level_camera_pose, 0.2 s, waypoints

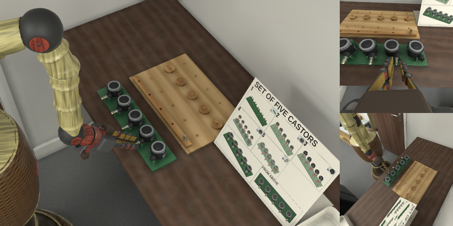R -144 1442 1058, 61 71 36, 56 -5 -83, 19. Base. Camera 1491, 0 77 64, 100 1 0
R464861515561571536556495417019 B500500500

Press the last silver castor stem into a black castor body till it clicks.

R465852515560571537569477432025
